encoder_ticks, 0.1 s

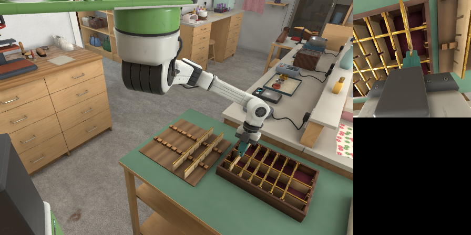R joints -48 68 108 74 -85 -76 126, 772 19 899, -23 -10 -97, -42 91 1, 4. Torso joints 589. Base. Camera 151 -481 1616, 39 71 -59, 89 -45 4
1498,2822,3282,2889,1080,1185,3483,4,589,0,0,2048

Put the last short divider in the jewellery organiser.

1504,2809,3289,2868,1085,1199,3494,0,589,0,0,2048
